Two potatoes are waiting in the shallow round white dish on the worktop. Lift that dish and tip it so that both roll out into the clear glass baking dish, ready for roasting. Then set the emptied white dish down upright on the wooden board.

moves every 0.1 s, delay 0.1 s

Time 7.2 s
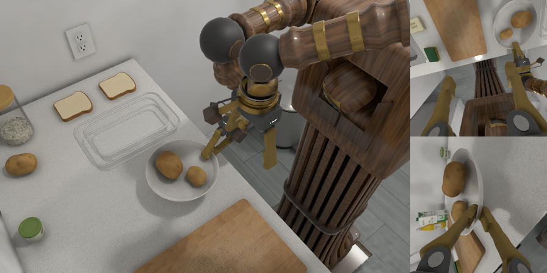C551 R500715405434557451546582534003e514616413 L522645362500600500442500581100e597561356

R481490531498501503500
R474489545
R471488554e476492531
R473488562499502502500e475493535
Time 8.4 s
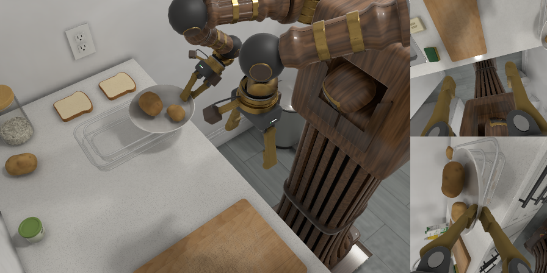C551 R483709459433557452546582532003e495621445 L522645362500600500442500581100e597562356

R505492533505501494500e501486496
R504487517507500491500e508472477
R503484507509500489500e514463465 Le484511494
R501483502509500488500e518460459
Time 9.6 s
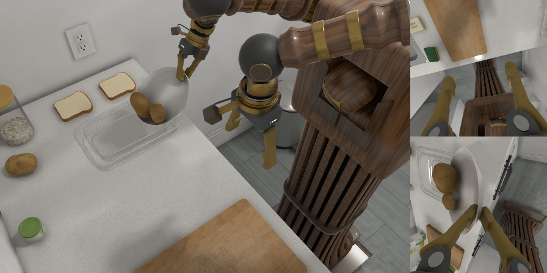C551 R481697467466591476575542551003e508599428 L522645362501600500442501581100e597561356

R488476493511500487500
R487475492511500486500
R486474491512500485500
R485473490512500485500
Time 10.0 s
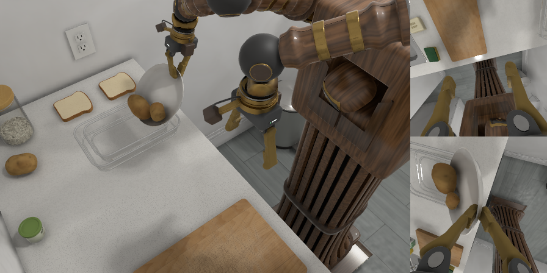C551 R477690464484598488580520556003e517592420 L522645362501600500442501581100e597561356

R485473490512500484500
R485474490512500484500
R485476490513500484500
R483478489513500484500
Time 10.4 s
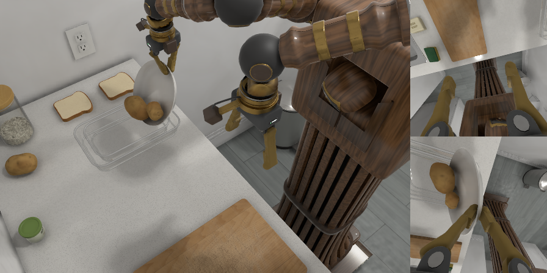C551 R471682461504600502582495558003e522594414 L522645362500600500442500581100e597561356

R482479488513500483500
R481481487513501483500
R480484486513501482500
R478487485513500482500
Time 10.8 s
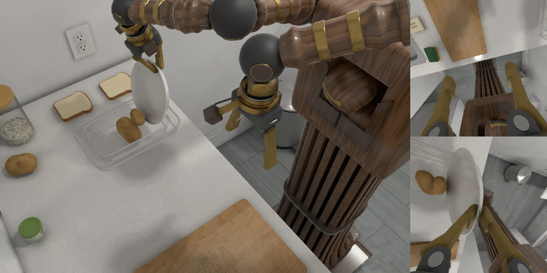C551 R465676456524595517578470555003e519601413 L522645362500600500442500581100e597561356

R479490484513500483500
R483493487511500486500
R489496490508500490500
R495497495
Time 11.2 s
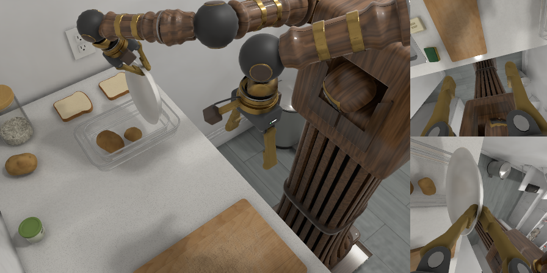C551 R457673451542586530570448549003e511610418 L522645362500600500442500581100e597561356

hold
hold
R503499501500500500500
R503499501500500499500
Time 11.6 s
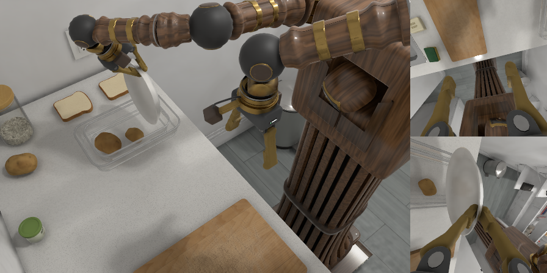C551 R456673450545583532569445548003e508612421 L522645362500600500442500581100e597561356

hold
R503499501500500499500
hold
hold
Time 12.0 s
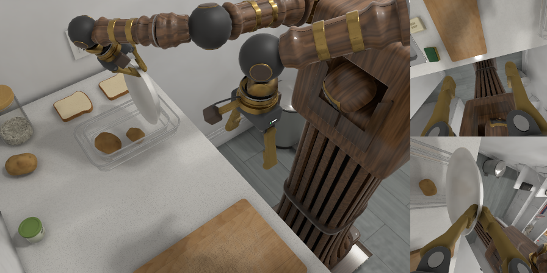C551 R456673450546583533568444547003e508613421 L522645362500600500442500581100e597561356

hold
hold
R504498501500500500500
hold
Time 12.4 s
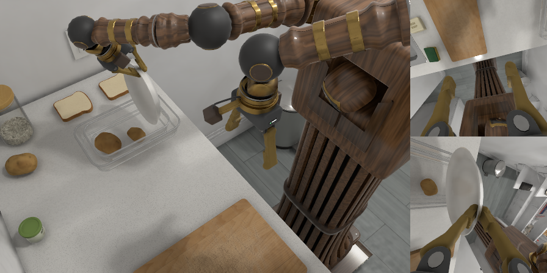C551 R456673450546583533568444547003e508613422 L522645362501600500442500581100e597561356

hold
Re487507516
hold
Re488502518
R506495501498500502500
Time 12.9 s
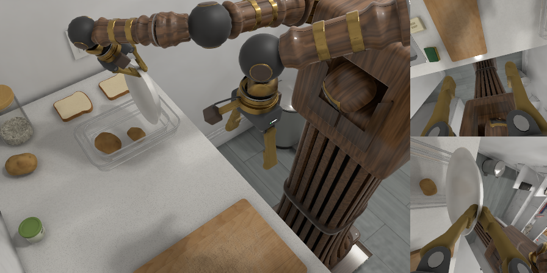C551 R456673450546582533568443547003e508612422 L522645362501600500442500581100e597561356

R512493500495500504500
R521490496490499507500
R531489492486499510500e522471486
R540490485482498511500e529462486
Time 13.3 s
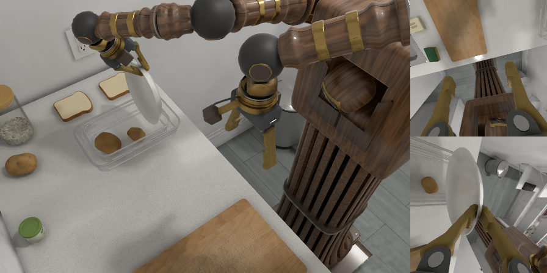C551 R458671449543586529570448550003e511605421 L522645362501600500442501581100e597561356

R545493480480498511500e534461487
R547497476479497511500e534462491
R546501473478496511500e531460500
R545505471478495511500e527458511
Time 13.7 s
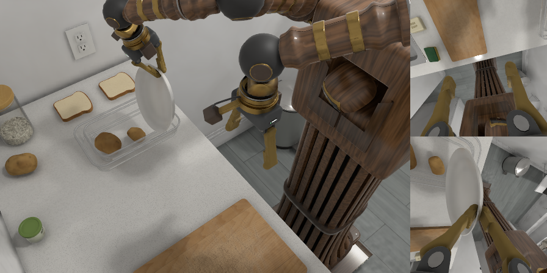C551 R471670443530595510574470560003e524589415 L522645362501600500442500581100e597561356

R543509470478494511500e520457522
R542514469478494512500e512460532
R540517467478493512500e503465539
R539520465479493512500e494475540
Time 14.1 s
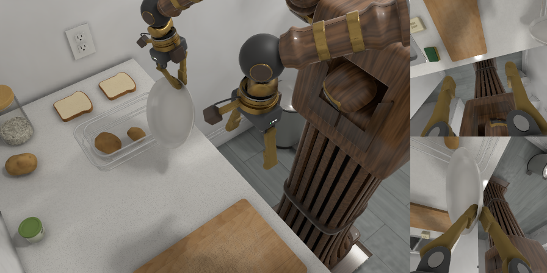C551 R484673433517598488572496569003e535572421 L522645362501600500442500581100e597561356

R537522464479492512500e485486536
R535525463480491513500e475498532
R533527462480491513500e463509530
R532530460481490513500e458522517
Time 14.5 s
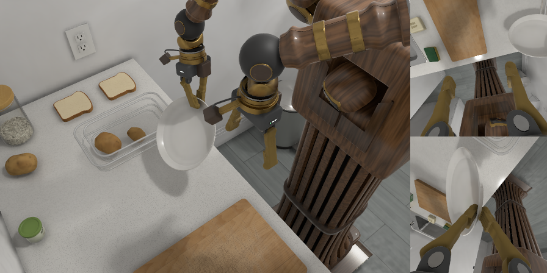C551 R496681421505594466564523573003e535563436 L522645362501600500442500581100e597561356

R530531458481490513500e462535489
R526533456482490514500e470546464
R523535454482490516500e477555448
R521536452483489517500e482561445
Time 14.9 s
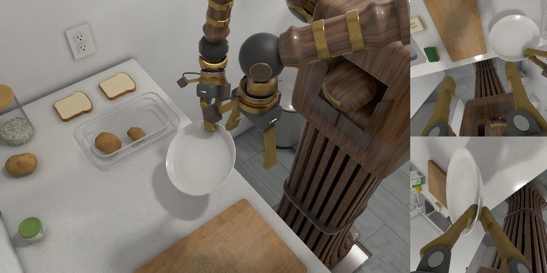C551 R505691407497585448551547572003e525569436 L522645362500600500442501581100e597561356

R519536450483488517500 L502499502
R518536447483488517500
R517535444483488517500e490565463
R516532442485488515500e489559476
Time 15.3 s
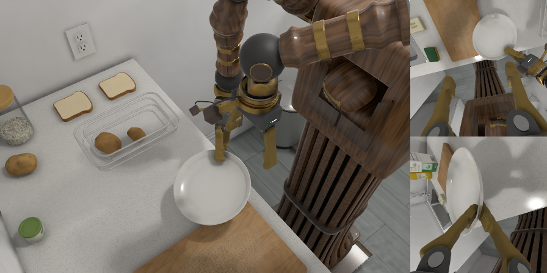C551 R511703390489573433532566568003e522587419 L522645362500600500442500581100e597561356

R515527442487487513500e486551488
R513521442490488509500e491539491
R513515444493489506500e492530495
R512512451496490503500e491525499
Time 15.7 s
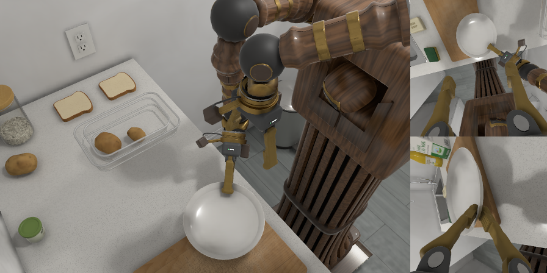C551 R515712372490562422512578561003e520602412 L522645362500600500442500581100e597561356

R510510462499492501500e493521499
R506510476503495500500e498514497
R504511487508497500500e502507496
R504511495512499500500e501504498
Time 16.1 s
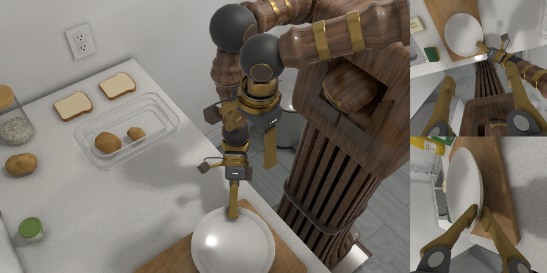C551 R517717358496562422504578562003e520607410 L522645362500600500442500581100e597561356

R503510498514500500500e497503502
R503508501512500499500
R503507501510500499500
R503504501507500499500
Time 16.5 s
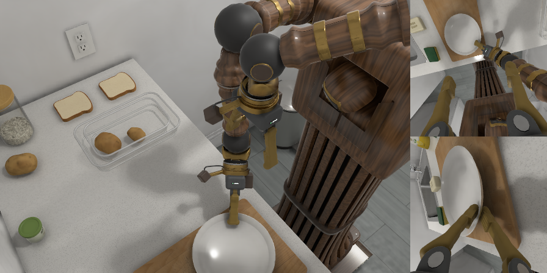C551 R518721356497573431504569572003e522605409 L523645362500600500442500581100e597561356

R503502500504500500500
hold
hold
R501498502500500500500
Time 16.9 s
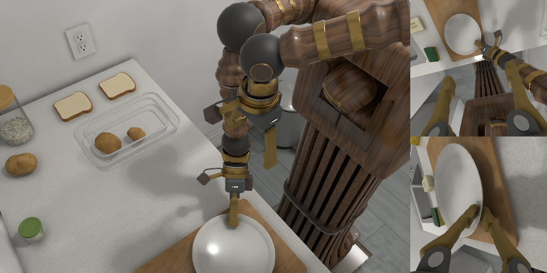C551 R517722356497576436504565576004e523604408 L523645362500600500442500581100e597561356

hold
hold
hold
hold
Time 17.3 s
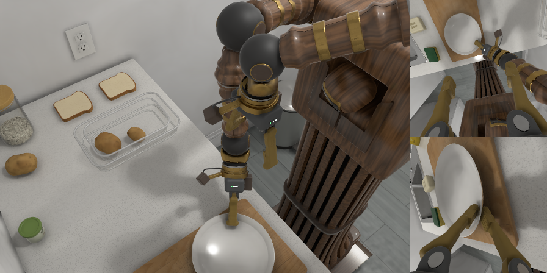C551 R517721357497576435504565576004e522604409 L522645362500600500442500581100e597561356

R503500501500500500524
hold
hold
hold
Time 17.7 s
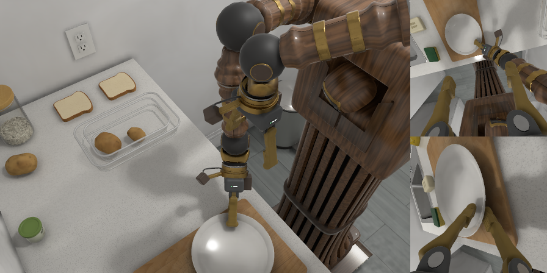C551 R517722357497576435504565576021e523604409 L522645362500600500442500581100e597561356

hold
R504501503
R505501506
R506497512
R506491517
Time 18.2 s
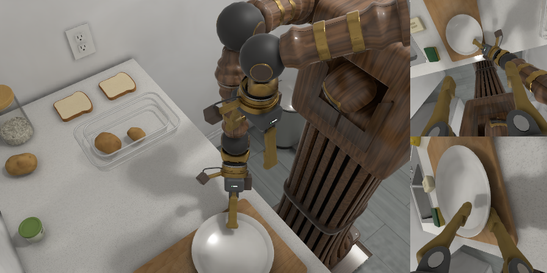C551 R517721357496576435504565576029e523604409 L523645362500600500442500581100e597561356

R505481522
R504471526498500500540
R505464532497500499540
R505460536497500499540
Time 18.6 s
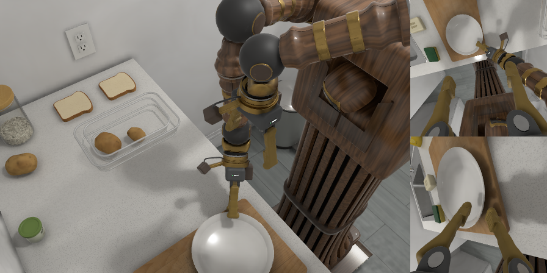C551 R518717363496576435504565576035e522599411 L522645362500600500442500581100e597561356

R505462535497499499540
R504466532497499500529
R504474524
R504483517e488492521
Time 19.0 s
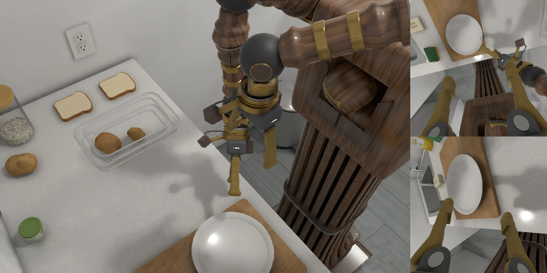C551 R518705375497574433504567574100e521588420 L522645362500600500442500581100e597561356

R504490509
hold
hold
hold
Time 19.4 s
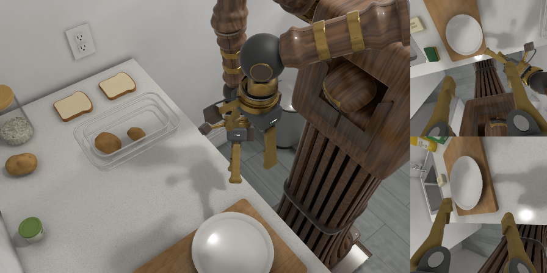C551 R519700379497573432504568573100e520584424 L522645362500600500442500581100e597561356

hold
R502500501
hold
hold
hold
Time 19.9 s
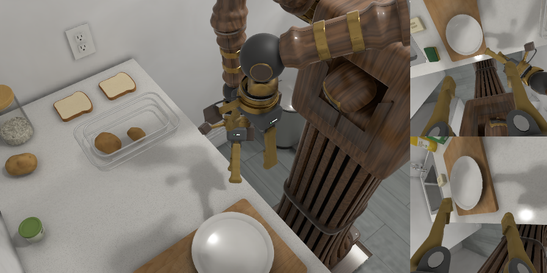C551 R518700379497573432504568573100e520584424 L522645362500600500442500581100e597561356

hold
hold
hold
hold
